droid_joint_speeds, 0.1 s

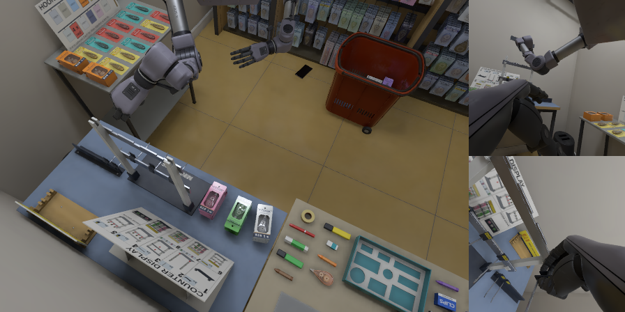R joints 46 -11 85 -56 -99 0, 585 -332 362, -20 -50 -84, 86 -50 9, 7, tips 15 35 124, 21 58 125, 5 57 125, -12 43 56, -28 40 51. L joints -60 14 138 100 -60 -55, 81 39 142, -16 -87 -46, -76 41 -50, 96, tips 15 12 123, 26 -105 124, 5 -106 125, -16 -106 122, -40 -102 103. Torso joints 517. Base. Camera 1135 -5 1072, -48 1 -88, 3 100 -1

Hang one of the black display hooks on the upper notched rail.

[0.32, 0.11, -0.50, 0.20, 0.08, 0.12, 1.00, 0.000, 0.000, 0.000, 0.000, 0.000, 0.000, 0.000, 0.000, 0.000, 0.000, 0.000, 0.000, 0.000, 0.000, 0.000, -0.01, 0.00, 0.00, 0.00, 0.00, -0.01, 0.00, 0.000, 0.000, 0.000, 0.000, 0.000, 0.000, 0.000, 0.000, 0.000, 0.000, 0.000, 0.000, 0.000, 0.000, 0.000, 0.000, 0.000, 0.000, 0.00]
